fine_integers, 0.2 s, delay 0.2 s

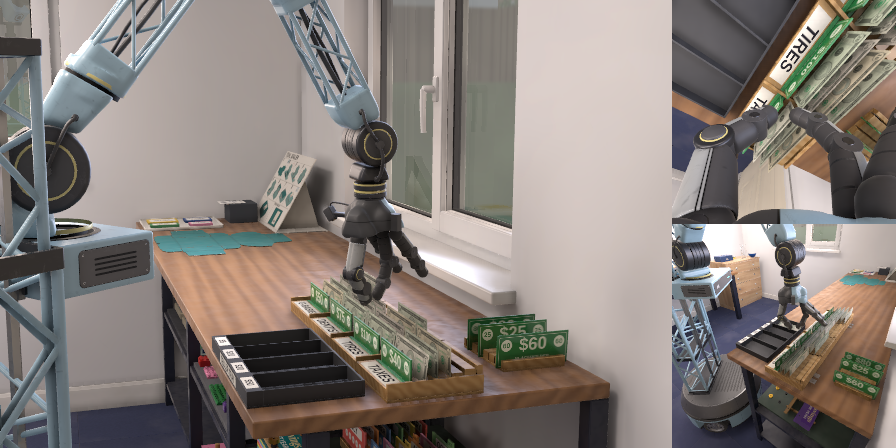R 551 -288 156, 6 2 -100, 100 -4 6, 13, tips 0 -19 176, 30 125 157, 0 17 178, -30 125 157. Base. Camera -819 -1223 539, 79 59 -15, 60 -80 0
55145,-28835,15635,22413,21567,876,1282,0,-1937,17621,3034,12454,15719,0,1675,17827,-3034,12489,15669,0,0,0

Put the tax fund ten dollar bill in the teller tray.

56866,-40216,14485,28091,15416,-485,1271,0,-1963,17609,3034,12427,15792,0,1658,17826,-3034,12485,15674,-5,0,0
